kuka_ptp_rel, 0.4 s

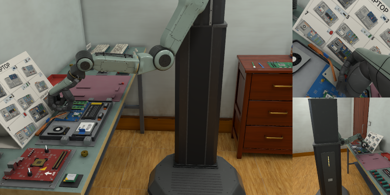R joints 66 25 76 -16 -68 26, 319 -624 29, 0 0 -100, -1 -100 0, 0, tips 22 46 129, 25 64 131, 8 52 87, -14 48 77. Torso joints 671. Base. Camera 1442 -106 618, -90 -11 -41, -11 99 -4

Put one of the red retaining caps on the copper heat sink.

PTP_REL {A1 0.12, A2 0.09, A3 1.17, A4 0.51, A5 -1.05, A6 -1.00}
SET_thumb({thumb_x 0.0, thumb_y -0.4, thumb_z -1.7})
SET_index({index_x -0.6, index_y 0.2, index_z -1.4})
SET_middle({middle_x 0.0, middle_y -0.2, middle_z -1.6})
SET_ring({ring_x 0.0, ring_y -0.1, ring_z -1.5})
